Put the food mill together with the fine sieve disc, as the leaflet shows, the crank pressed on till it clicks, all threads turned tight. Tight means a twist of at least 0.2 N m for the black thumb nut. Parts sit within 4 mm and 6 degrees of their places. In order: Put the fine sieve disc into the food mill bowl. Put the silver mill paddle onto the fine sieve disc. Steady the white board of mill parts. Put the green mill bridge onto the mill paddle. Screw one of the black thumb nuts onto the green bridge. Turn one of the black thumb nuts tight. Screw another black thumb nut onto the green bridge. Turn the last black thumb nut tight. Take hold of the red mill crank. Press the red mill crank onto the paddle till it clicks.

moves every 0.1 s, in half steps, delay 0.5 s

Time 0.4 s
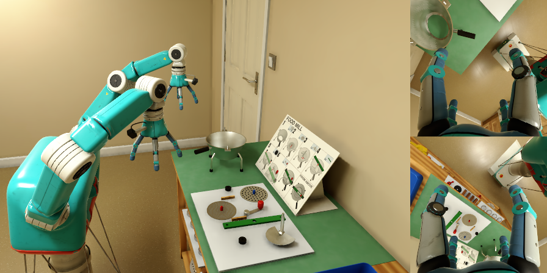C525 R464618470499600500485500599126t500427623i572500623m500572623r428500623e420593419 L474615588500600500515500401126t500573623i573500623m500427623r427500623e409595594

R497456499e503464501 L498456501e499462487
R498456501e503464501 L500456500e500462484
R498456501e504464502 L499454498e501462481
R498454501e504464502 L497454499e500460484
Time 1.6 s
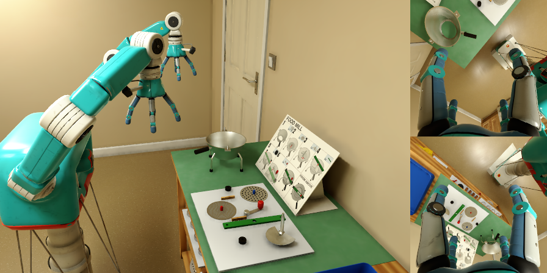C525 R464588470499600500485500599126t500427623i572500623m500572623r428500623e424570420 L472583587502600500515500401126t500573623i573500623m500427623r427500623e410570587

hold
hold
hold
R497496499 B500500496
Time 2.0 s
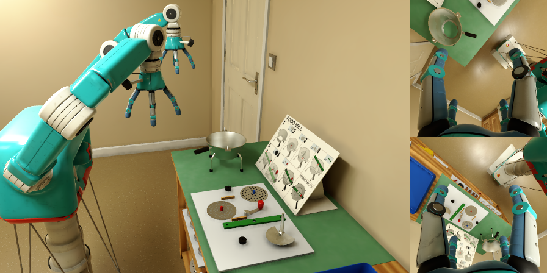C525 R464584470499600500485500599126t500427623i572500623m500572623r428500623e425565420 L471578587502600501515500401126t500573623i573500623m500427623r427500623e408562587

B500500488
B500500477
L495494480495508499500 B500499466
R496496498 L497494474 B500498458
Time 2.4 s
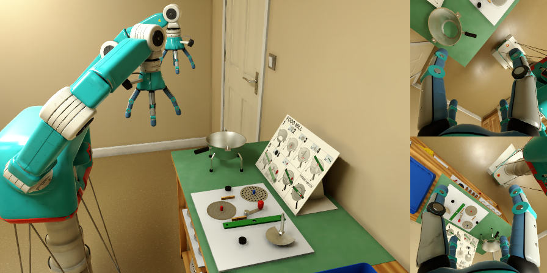C525 R464584470499600500485500599126t500427623i572500623m500572623r428500623e425565420 L471578587502600501515500401126t500573623i573500623m500427623r427500623e408562587

L500496484496504500500 B500497450
R501498497 L501496490496504500500 B500495442
R499498498 L498496489497504499500 B500493437
L497496490 B500491432
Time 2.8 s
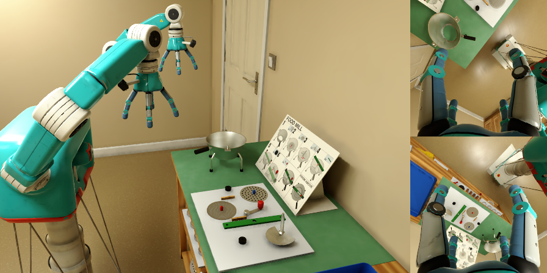C525 R462584465499600500489500599126t500427623i572500623m500572623r428500623e422565418 L474577582502600500510500401126t500573623i573500623m500427623r427500623e410562586

L496496493499502498500 B501488429
L497496495497502499500 B501486426
R499498498 L498496497498502501500 B501484426
L498496501 B502481423
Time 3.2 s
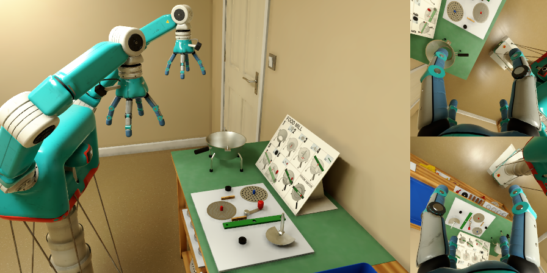C525 R453584450499600500506500600126t500427623i572500623m500572623r428500623e407565410 L483577560502600496490496401126t500573623i573500623m500427623r427500623e421562577

L498498497 B503479423
B504476430
L501498502 B504473439
L504498507502498499500 B503471449
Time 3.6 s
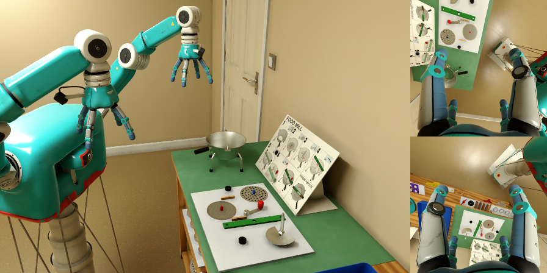C525 R437584432499600501527500596126t500427623i572500623m500572623r428500623e384565403 L490577531501600494467495406126t500573623i573500623m500427623r427500623e433561564

L506498510 B502468455
L504498507500498500500 B502466455
L500496500502498499500 B502464463
L504498502502496499500 B501462476
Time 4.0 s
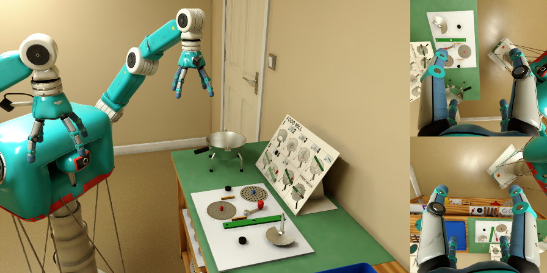C525 R415584416500600501551500586126t500427623i572500623m500572623r428500623e356565402 L491577498499600494443495418126t500573623i573500623m500427623r427500623e444562544

L509500511501496497500 B501461485
L506496515501496497500 B500460489
R496496500 L501494506 B501459501
L506498506502498499500 B507459506
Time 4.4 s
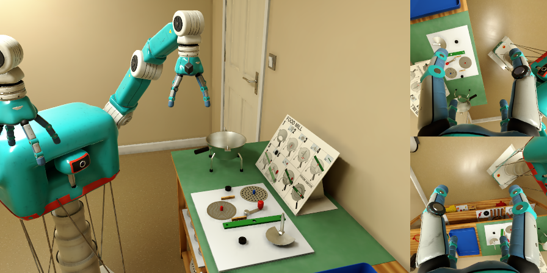C525 R400584408500600501564500577126t500427623i572500623m500572623r428500623e338565404 L490577477499600495432496427126t500573623i573500623m500427623r427500623e451562529

L516502512505494497500 B520459516
R505500497 B533460530
B543461539
R504498500 L502500499 B551463546
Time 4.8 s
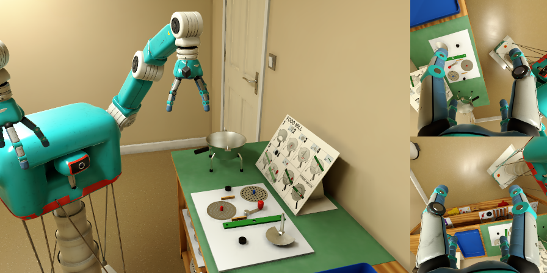C525 R395584406500600501568500573126t500427623i572500623m500572623r428500623e332565406 L490577472500600496430498429126t500573623i573500623m500427623r427500623e453561524

B555465549
L498496504 B556467550
B553469549
B547471547
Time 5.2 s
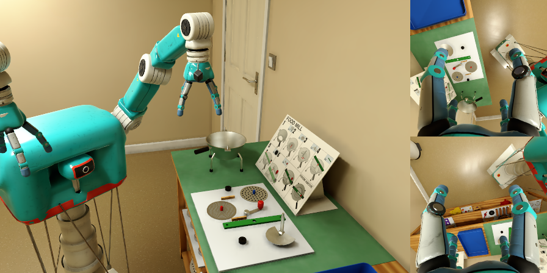C525 R403584397500600501569500572126t500427623i572500623m500572623r428500623e337565400 L501578463502600499431500428126t500573623i573500623m500427623r427500623e461562515

R496496505 B537472542
B525473537
B512474532
hold
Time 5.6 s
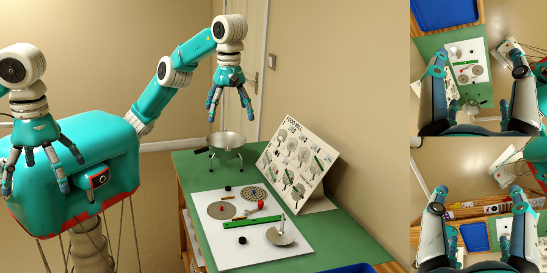C525 R428584383500600501565500576126t500427623i572500623m500572623r428500623e361565382 L521578455502600499436500424126t500573623i573500623m500427623r427500623e477562504

hold
hold
R495500496 L499498494
R497498499
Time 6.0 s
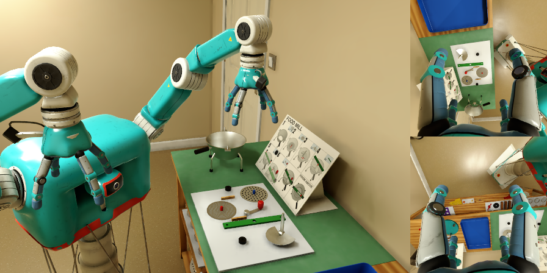C525 R443584375500600501561500579126t500427623i572500623m500572623r428500623e378565370 L533578451502600499439500421126t500573623i573500623m500427623r427500623e489562498

hold
hold
hold
hold
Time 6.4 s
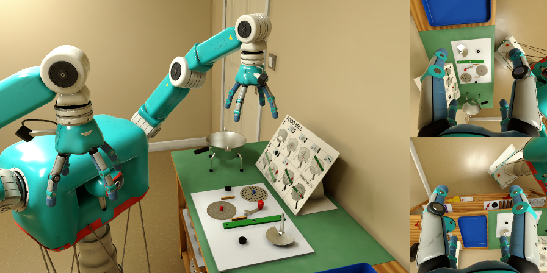C525 R447584377500600501558500582126t500427623i572500623m500572623r428500623e384565368 L533577457502600499443500418126t500573623i573500623m500427623r427500623e488562501

L496498516t500497500i496500500m500503500r504500500 B500500500
L490498534t500488500i488500500m500512500r512500500e491462563
L481498559500500500500t500488500i488500500m500512500r512500500e492456597
L476502579t500490500i489500500m500511500r511500500e498462619
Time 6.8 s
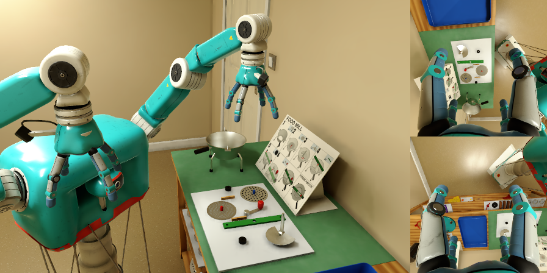C525 R447584377500600501558500582126t500427623i572500623m500572623r428500623e384565368 L533577457502600499443500418126t500573623i573500623m500427623r427500623e488562501

L476526581t500493500i489500500m500511500r511500500e509480631
R498498501 L478558573501500502500t500495500i489500500m500511500r511500500e523504630
L478582566t500495500i489500500m500511500r511500500e537528622
L481602555t500494500i489500500m500511500r511500500e546550607
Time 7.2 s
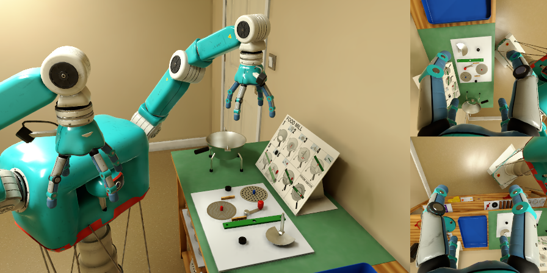C525 R447584377500600501557500582126t500427623i572500623m500572623r428500623e384565368 L532578462502600499443500418117t500565624i565500624m500435624r435500624e487558507

L485618546t500493500i489500500m500511500r511500500e547562588
L487624542t500492500i488500500m500512500r512500500e536558574
L486622540t500491500i488500500m500512500r512500500e523548563
L485622541t500491500i488500500m500512500r512500500e520548553
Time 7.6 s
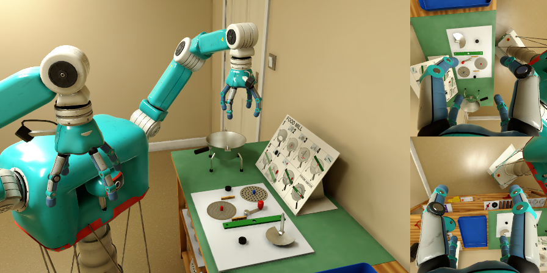C525 R447584377500600501557500582126t500427623i572500623m500572623r428500623e384565368 L528587479502600499443500418094t500556624i552500623m500448624r448500624e489554535

L486624540t500490500i494500500m500506500r506500500e522556550
L488624539t500488500i494500500m500506500r506500500
L488622539501500502500t500487500m500504500
L486622540t500493498i487500496m500513496r513500496
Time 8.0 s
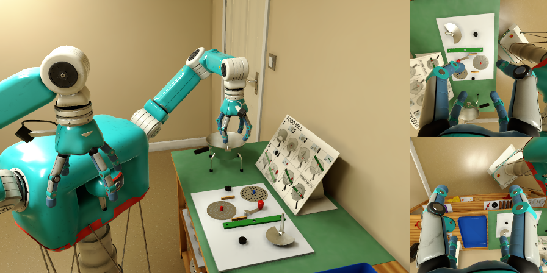C525 R447584377500600501557500582126t500427623i572500623m500572623r428500623e384565368 L525613489502600499443500418073t500547624i539500624m500461624r461500624e498566556

L486622540t500497500i498500500m500502500r502500500e516554528
L486622540t500498500e517558525
R501498502 L489620541i504500501m500496501r496500501
L490614538
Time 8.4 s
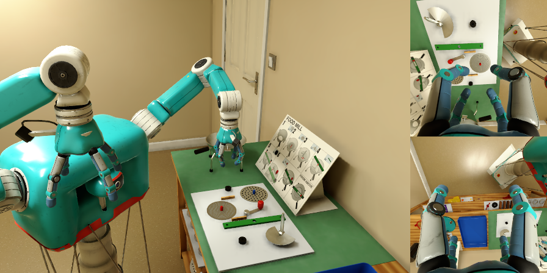C525 R447584377500600501557500582126t500427623i572500623m500572623r428500623e384565368 L522641498501600500443500418051t500534624i530500624m500470624r470500624e502577567

L489602529e517540502
L494576517
L496552509
L498528504500500500500
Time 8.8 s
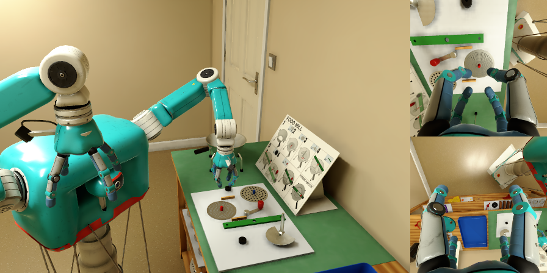C525 R447584377500600501557500582126t500427623i572500623m500572623r428500623e384565368 L519669507500600500443500418041t500528623i526500623m500474623r474500623e506589573

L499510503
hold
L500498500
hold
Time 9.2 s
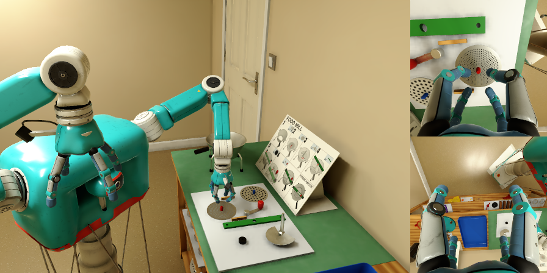C525 R447584377500600501558500582126t500427623i572500623m500572623r428500623e384565368 L518689512500600500443500418041t500527623i527500623m500473623r473500623e509597574

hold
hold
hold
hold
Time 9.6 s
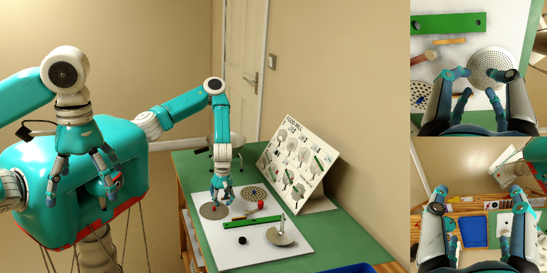C525 R447584377500600501558500582126t500427623i572500623m500572623r428500623e384565368 L518692512500600500443500418041t500527623i527500623m500473623r473500623e511598572

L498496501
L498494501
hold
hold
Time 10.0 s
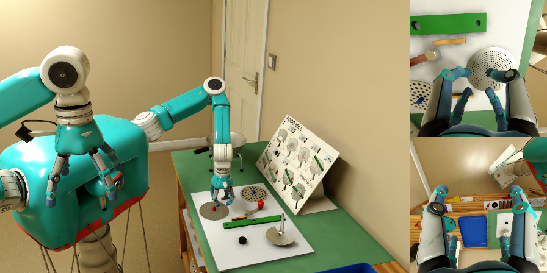C525 R447584377500600501558500582126t500427623i572500623m500572623r428500623e384565368 L518692512500600500443500418041t500527623i527500623m500473623r473500623e511598572

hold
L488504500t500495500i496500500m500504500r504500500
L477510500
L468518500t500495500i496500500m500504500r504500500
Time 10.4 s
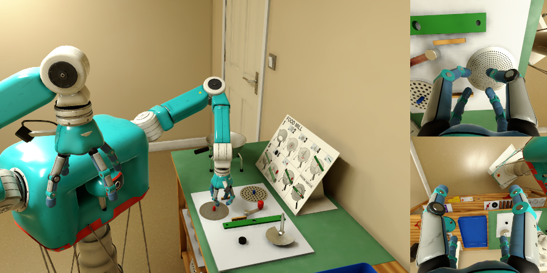C525 R447584377500600501558500582126t500427623i572500623m500572623r428500623e384565368 L518692512500600500443500418041t500527623i527500623m500473623r473500623e511598573

L463524501t500495500i495500500m500505500r505500500
L475528501t500495500
L491528501t500495500i495500500m500505500r505500500
L498518501t500495500i495500500m500505500r505500500
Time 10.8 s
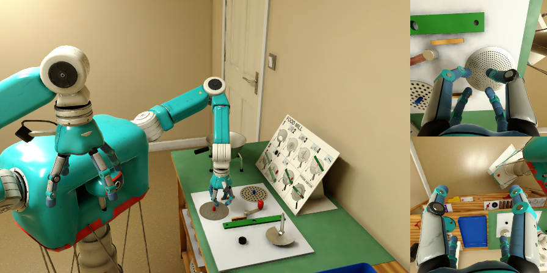C525 R447584377500600501558500582126t500427623i572500623m500572623r428500623e384565368 L516693512500600500443500418037t500525623i526500623m500474623r474500623e511598572

L498508501t500495500i495500500m500505500r505500500e503514505
L498502501t500495500i495500500m500505500r505500500
Lt500495500i495500500m500505500r505500500
Lt500495500i495500500m500505500r505500500
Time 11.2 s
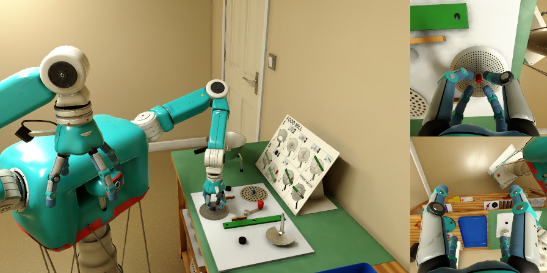C525 R447584377500600501558500582126t500427623i572500623m500572623r428500623e384565368 L510699512500600500443500418026t500519623i521500623m500479623r479500623e513600570

Lt500494500i495500500m500505500r505500500
Lt500496500i495500500m500505500r505500500
Lt500500499i499500499m500500499r505500499
Lt500495497i494500497m500506497r505500497
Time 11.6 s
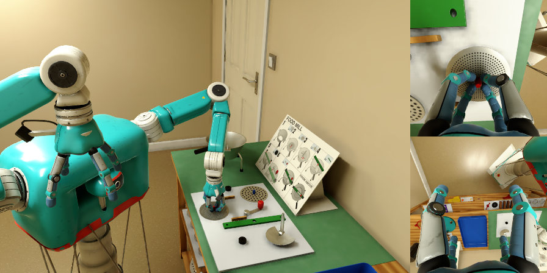C525 R447584377500600501558500582126t500427623i572500623m500572623r428500623e384565368 L510701512500600500443500418015t500513623i515500623m500485623r485500623e514603570

Lt500488493i485500491m500516491r514500492
L500496500t500485492i481500489m500520489r517500489
L500482500
L499466503
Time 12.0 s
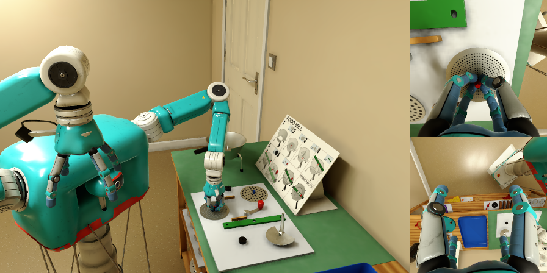C525 R447584377500600501558500582126t500427623i572500623m500572623r428500623e384565368 L510701512500600500443500418009t500509625i512500624m500487624r489500624e514603570

L499442514
L503420529500498500500i482500489m500521487r517500489
L508406558500496500500t500485491i480500487m500523486r519500488
L513406585t500484490i477500485m500525484r521500486
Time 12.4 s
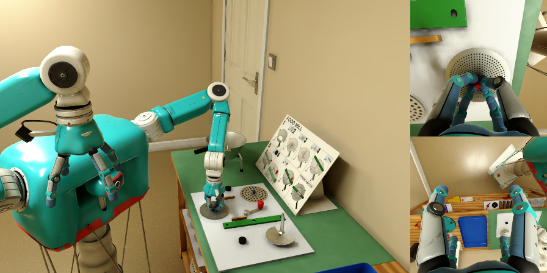C525 R447584377500600501558500582126t500427623i572500623m500572623r428500623e384565368 L510701512500600500443500418006t500508623i510500623m500488623r491500623e514603570

L515412605501498502500t500483489i477500484m500526483r522500485
L515422614501498502500e383544589
L517428617e389552572
L519434621500498500500e400548551
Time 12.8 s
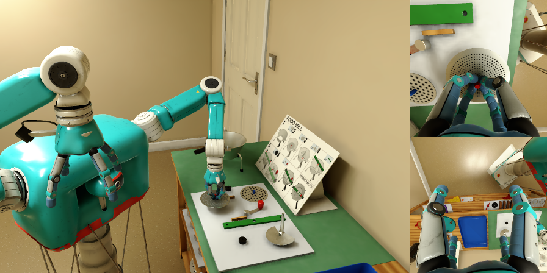C525 R447584377500600501558500582126t500427623i572500623m500572623r428500623e384565368 L511687517500600500444500417006t500508623i510500623m500488623r491500623e507599578

L521444627500496500500e412538535
L521456631503496501500e426512520
L523468635e437486511
L524478636503498501500e448482507
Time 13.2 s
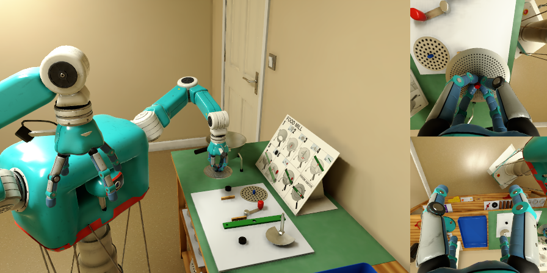C525 R447584377500600501558500582126t500427623i572500623m500572623r428500623e384565368 L515668540500600499445500416006t500507623i510500623m500488623r491500622e482605601

L523488639502496499500e462476502
L522498637e474480499
L523510630502498499500e493494500
L520522618503496501500
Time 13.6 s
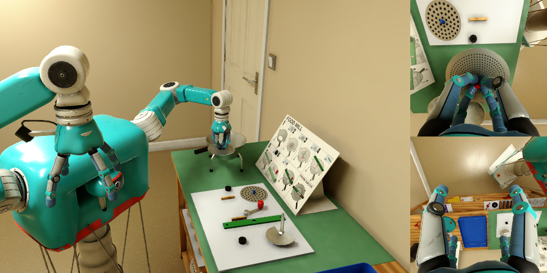C525 R447584377500600501558500582126t500427623i572500623m500572623r428500623e384565368 L519657568500600499447499415006t500507623i510500623m500488623r491500622e462612610

L513538574
L506550531
L502536508t500484490i477499485r522499485
L499518503
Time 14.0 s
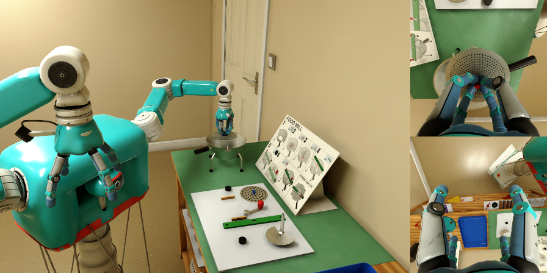C525 R447584377500600501558500582126t500427623i572500623m500572623r428500623e384565368 L524656598500600499449499414006t500507623i510500623m500488623r491500622e453608610

Li477499485r522499485
Li477499485r522499485
Li477499485r522499485
L500498500i477499485r522499485
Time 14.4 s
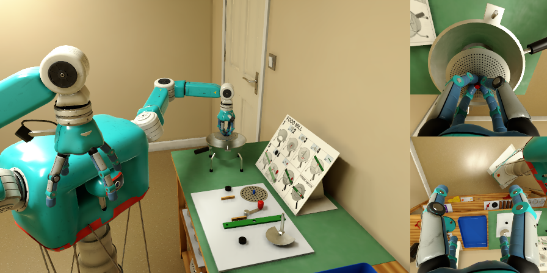C525 R447584377500600501558500582126t500427623i572500623m500572623r428500623e384565368 L527665611499600500450499413006t500507623i510500623m500488623r491500622e454608610

Li477498485r522498485
Li477498485r522498485
Li477498485r522498485
Li477498485m501526482r522498485
